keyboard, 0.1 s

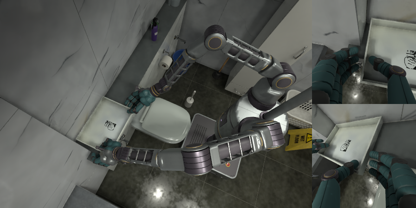R -127 1362 545, -74 62 -28, 0 41 91, 38, tips 0 -34 232, 37 32 234, 0 32 234, -37 32 234. L -313 1358 208, -62 77 17, 25 -1 97, 35, tips 0 32 231, 37 -32 234, 0 -32 234, -37 -32 234. Camera 2305, 5 92 39, 100 -5 0

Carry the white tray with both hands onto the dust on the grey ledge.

R> x6 thumb 0 5 0 index 0 -5 0 middle 0 -5 0 ring 0 -5 0 L> a1 x4 thumb 0 -7 -1 index 0 4 -1 middle 0 4 -1 ring 0 4 -1
